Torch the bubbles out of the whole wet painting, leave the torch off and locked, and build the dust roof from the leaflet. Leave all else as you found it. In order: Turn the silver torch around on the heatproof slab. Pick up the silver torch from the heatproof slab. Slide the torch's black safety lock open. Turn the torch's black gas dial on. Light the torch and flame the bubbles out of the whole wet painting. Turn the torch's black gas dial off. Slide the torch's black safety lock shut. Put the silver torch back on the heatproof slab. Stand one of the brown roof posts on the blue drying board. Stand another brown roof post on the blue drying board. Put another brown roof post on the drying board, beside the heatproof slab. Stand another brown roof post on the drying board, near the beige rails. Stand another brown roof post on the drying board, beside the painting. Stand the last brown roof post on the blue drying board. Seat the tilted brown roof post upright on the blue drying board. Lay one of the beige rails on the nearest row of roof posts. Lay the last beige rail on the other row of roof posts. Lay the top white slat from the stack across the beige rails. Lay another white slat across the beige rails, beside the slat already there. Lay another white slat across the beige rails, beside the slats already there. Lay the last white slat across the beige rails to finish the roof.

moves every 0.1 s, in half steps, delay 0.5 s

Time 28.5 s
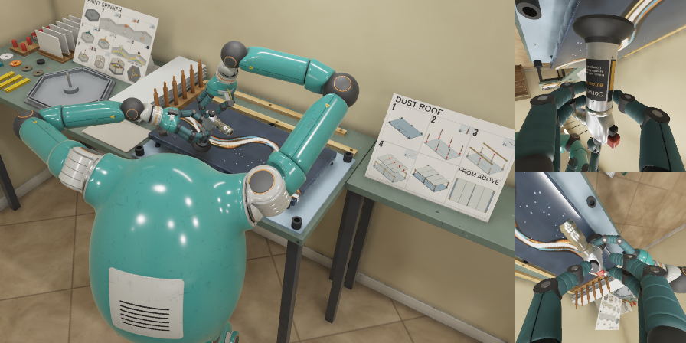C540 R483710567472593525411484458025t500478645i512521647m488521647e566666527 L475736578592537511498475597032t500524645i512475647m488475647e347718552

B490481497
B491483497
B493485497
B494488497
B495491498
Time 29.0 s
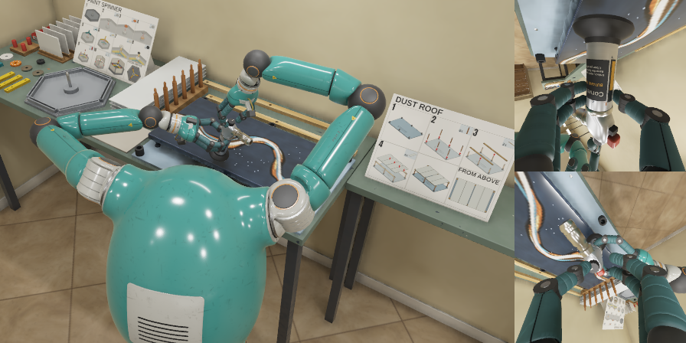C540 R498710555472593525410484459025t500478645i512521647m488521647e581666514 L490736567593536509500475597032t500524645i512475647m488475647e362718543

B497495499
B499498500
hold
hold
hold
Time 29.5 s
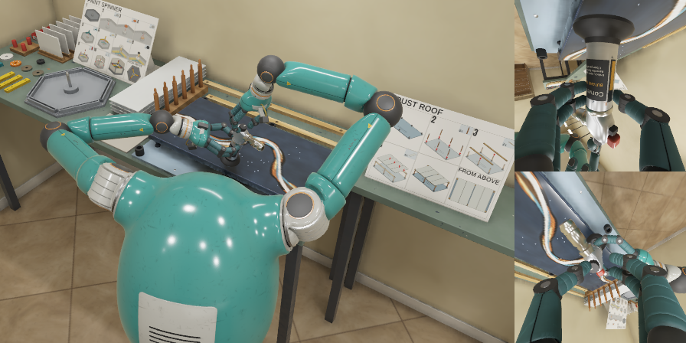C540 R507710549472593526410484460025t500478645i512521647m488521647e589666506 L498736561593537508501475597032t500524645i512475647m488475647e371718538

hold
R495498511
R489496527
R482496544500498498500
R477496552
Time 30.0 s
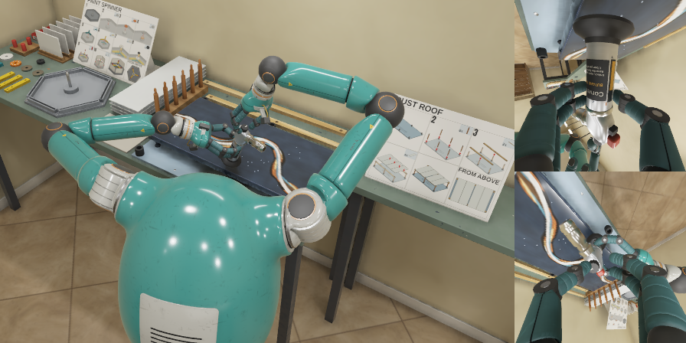C540 R507710549473593526410484461025t500478645i512521647m488521647e591666505 L499736560593536508501475597032t500524645i512475647m488475647e372718537

R478510544
R481528532
R486542521502498500500
R487544513
R491538507
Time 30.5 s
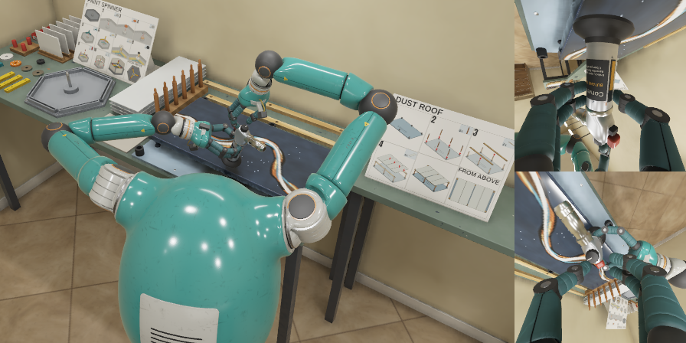C540 R504709556473593525410485460025t500478645i512521647m488521647e587666508 L499736560593537508501475597032t500524645i512475647m488475647e372718537

R492530505
R496516502
hold
R500500500
Rt500504500i500496500m500496500
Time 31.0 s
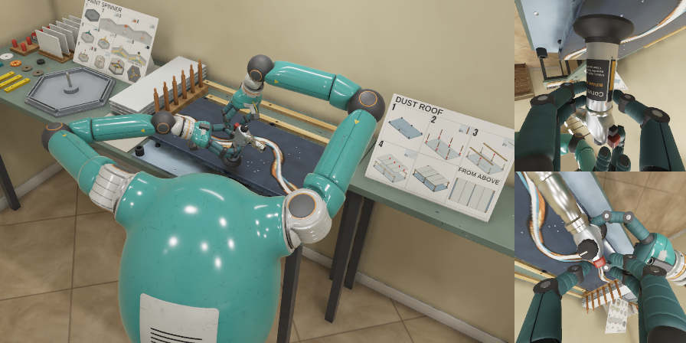C540 R500718563473593525410485459025t500478645i512521647m488521647e582670514 L499736560593537508501475597032t500524645i512475647m488475647e372718537

Rt500505500i500495500m500495500
Rt500505500i500495500m500495500
Rt500505500i500495500m500495500
Rt500505500i500495500m500495500
Rt500505500i500495500m500495500
Rt500505500i500495500m500495500
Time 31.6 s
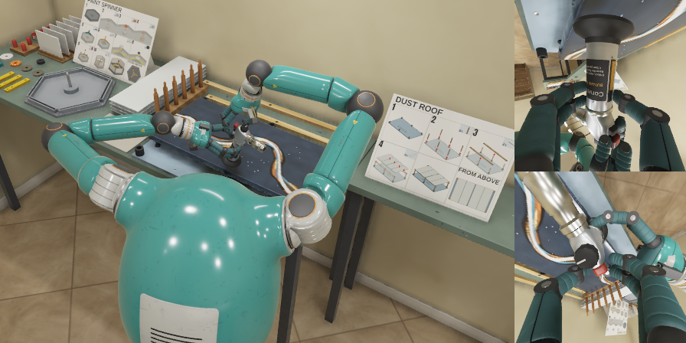C540 R499721564473593526410485459024t500479646i512520647m488520647e581672516 L499736560593536508501475597032t500524645i512475647m488475647e372718537

Rt500499500i500494500m500495500
Ri500499500m500494500
Rt500499499i500500499m500494500
Rt500508497i500494497m500496498
Rt500520491i500484493m500489493
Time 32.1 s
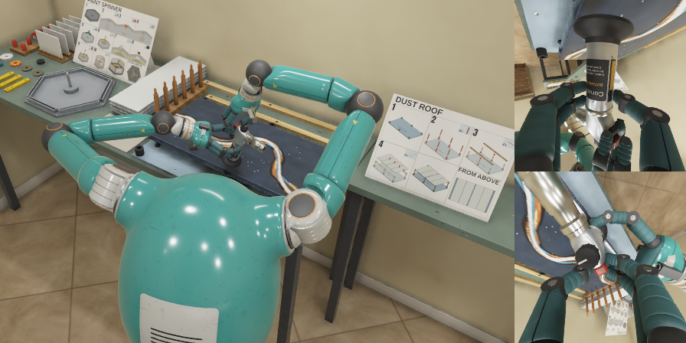C540 R499721564473593526410485459009t500487646i512513647m488512647e581672516 L499736560593536508501475597032t500524645i512475647m488475647e372718537

Rt500529484i500476489m500482489
Rt500529483i500473487m500483490
Rt500526484i500472486
R498504500i500471485m500489494 Lt500470487i500527489m500527489
R496510502
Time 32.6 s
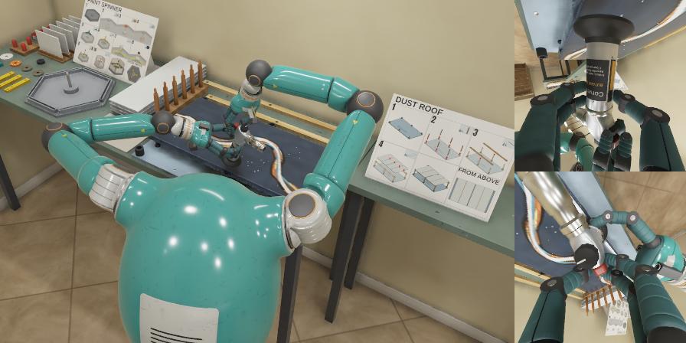C540 R499721564473593526410485459005t500486645i512512647m488505647e581672516 L499736560593536508501475597032t500524645i512475647m488475647e372718537

R496512502t500525485
R496512502
R498508500
Rt500519490i500477490m500493496
Rt500507497i500492497m500497498
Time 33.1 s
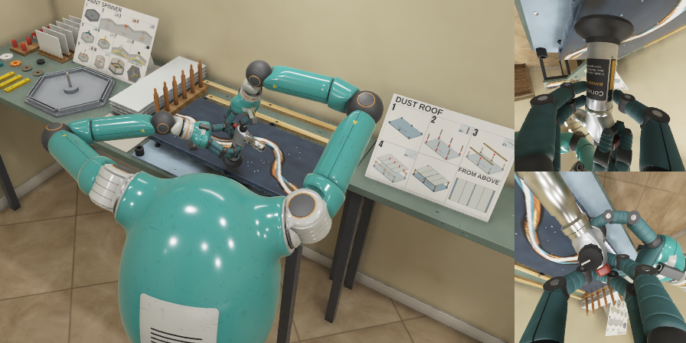C540 R499721564473593526410485459000t500491644i512512647m488497641e581672516 L499736560593536508501474597032t500524645i512475647m488475646e372718537

Rt500499500i500501500m500501500
Rt500498500i500502500m500502500
Rt500498499i500503500m500503500
Rt500497499i500504500m500504500
Rt500489500i500508499m500517503
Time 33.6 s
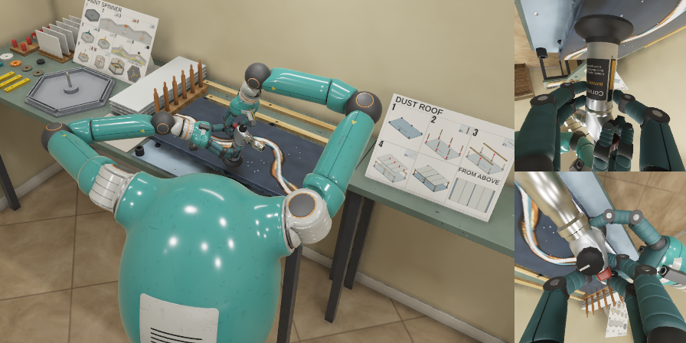C540 R499723564473593526410485459000t500491644i512512647m488496641e581673517 L499736560593536508501475597032t500524645i512475647m488475646e372718537

Rt500487501i500506499m500519504
Rt500490501m500517504
Rt500498501
Rm500505501
Rm500503501
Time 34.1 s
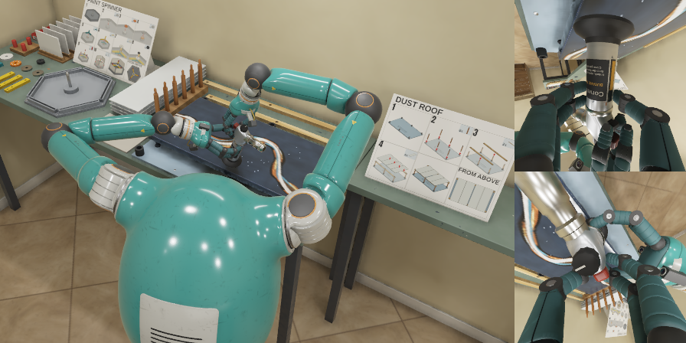C540 R499723564473593526410485459003t500487644i512515647m488499641e581673517 L499736560593536508501475597032t500524645i512475647m488475646e372718537

Rt500502500
Rt500501500
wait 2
R502488498t500498500i500502500m500502500
R506474495
R511456491m500502500
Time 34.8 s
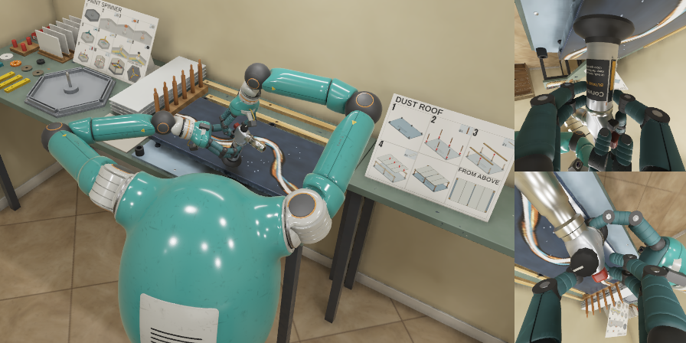C540 R499723564473593526410485459026t500478646i512521646m488521647e581673517 L499736560593536508501475597032t500524645i512475646m488475646e372718537

R515444488
R517444486500496498500
R519454484504488496500
R524478480509468491500
R528502475513452487500
R524518480513452487500
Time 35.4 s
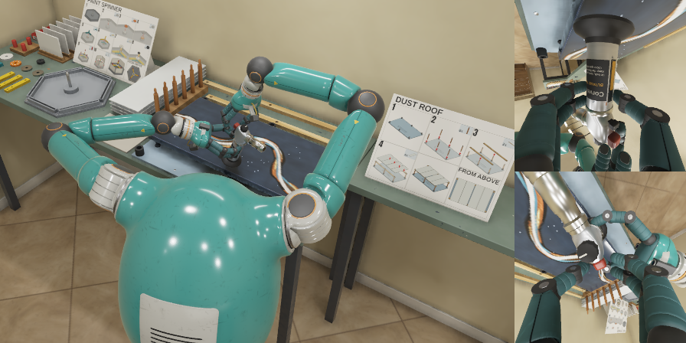C540 R500718563473593526410485459029t500476646i512523646m488522647e582671515 L499736560593536508501475597032t500524645i512475646m488475646e372718537

R515524486511464491500
R504524496506480495500
R498522502502492498500t500504500i500496500m500496500e500504502
R496514502t500505500i500495500m500495500
Rt500505500m500495500
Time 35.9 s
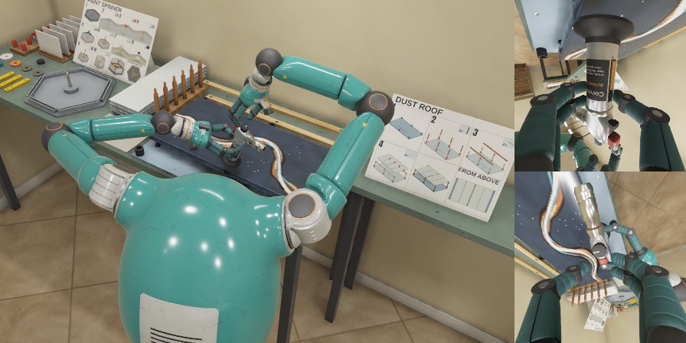C540 R506710557474593525423496436030t500476646i512523646m488523647e586669510 L499736560593537508501475597032t500524645i512475646m488475646e372718537

Rt500505500i500495500m500495500
Rt500505500i500495500m500495500
Rt500505500i500495500m500495500
Rt500505500i500499500m500495500
Rt500501500i500499500m500499500
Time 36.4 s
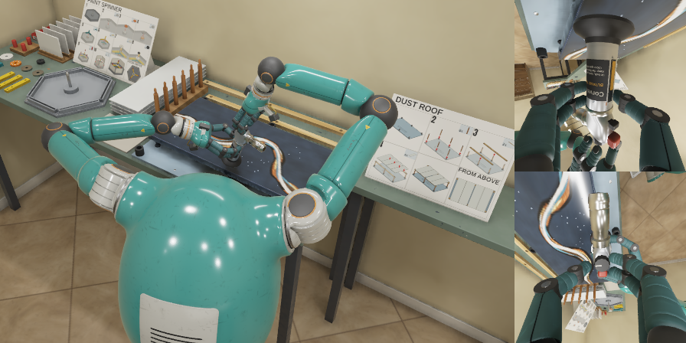C540 R507715557473593525433501426024t500479646i512520647m488520647e589671510 L499736560593536508501475597032t500524645i512475646m488475646e372718537

Rt500508496i500493497m500494497
Rt500516492i500486494m500488494
Rt500522489i500482493m500484493
Rt500520490
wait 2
R500500500504490498500t500517492i500485494m500487495
R500500500507476493500t500516493i500487495m500488496
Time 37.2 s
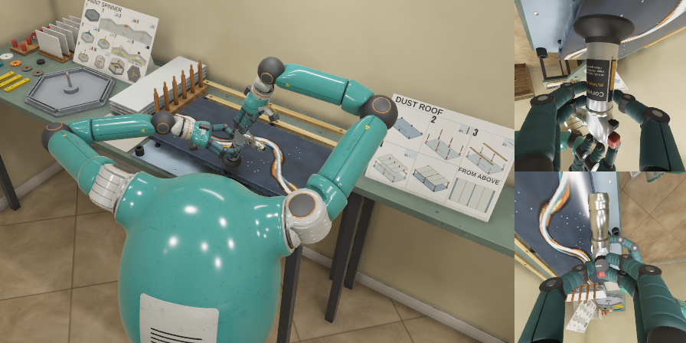C540 R507715557473593525433501426011t500486645i512515646m488513646e589671510 L499736560593536508501475597032t500524645i512475646m488475646e372718537

R498500500513454487500t500515493i500488495m500490496
R498498500518434482500t500514494
R498498500524418480500t500513495i500489496m500491497
R498500498526410477500m500492497
R498500498528408475500t500512495
R498500498528408475500i500489496m500493497e497508506
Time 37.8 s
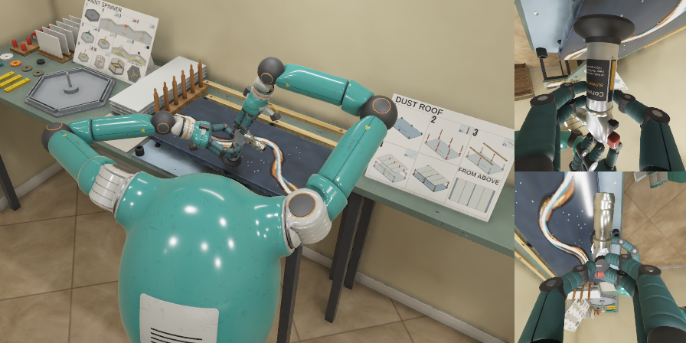C540 R507715557473593525443506418010t500486645i512515646m488512646e589672510 L499736560593536508501475597032t500524645i512475646m488475646e372718537

R498500498526414477500t500511495
R498498498522422480500t500508496i500492497m500495498
R500500498517444484500t500503499i500497499m500498499
R500500500511466491500t500499500i500501500m500501500
R500500500506482495500t500498500i500501499m500503500
